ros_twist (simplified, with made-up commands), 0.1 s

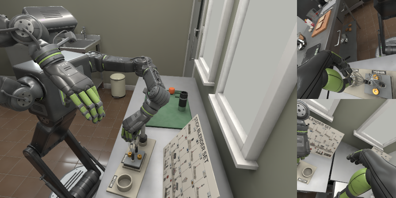R 392 -246 443, 0 0 -100, 100 0 0, 96, tips 15 -12 123, 21 106 124, 4 106 125, -13 107 122, -28 104 102. L 445 -62 201, 0 0 -100, 74 67 0, 7, tips 14 -36 124, 24 -58 126, 7 -58 125, -10 -40 66, -21 -39 59. Base. Camera 709 -552 721, -32 80 -51, 92 39 3

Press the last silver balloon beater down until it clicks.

right_twist: {linear: {x: -0.004, y: 0.002, z: 0.002}, angular: {x: 0.00, y: 0.00, z: 0.00}}
right_gripper: {position: 0.096}
right_thumb: {thumb_x: 0.000, thumb_y: 0.000, thumb_z: 0.000}
right_index: {index_x: 0.000, index_y: 0.000, index_z: 0.000}
right_middle: {middle_x: 0.000, middle_y: 0.000, middle_z: 0.000}
right_ring: {ring_x: 0.000, ring_y: 0.000, ring_z: 0.000}
right_little: {little_x: 0.000, little_y: 0.000, little_z: 0.000}
left_twist: {linear: {x: -0.015, y: 0.032, z: -0.018}, angular: {x: 0.00, y: 0.00, z: 0.00}}
left_gripper: {position: 0.008}
left_thumb: {thumb_x: 0.000, thumb_y: 0.000, thumb_z: 0.000}
left_index: {index_x: 0.000, index_y: 0.000, index_z: 0.000}
left_middle: {middle_x: 0.000, middle_y: 0.000, middle_z: 0.000}
left_ring: {ring_x: 0.000, ring_y: 0.000, ring_z: 0.000}
left_little: {little_x: 0.000, little_y: 0.000, little_z: 0.000}
cmd_vel: {linear: {x: 0.000, y: 0.000}, angular: {z: 0.00}}
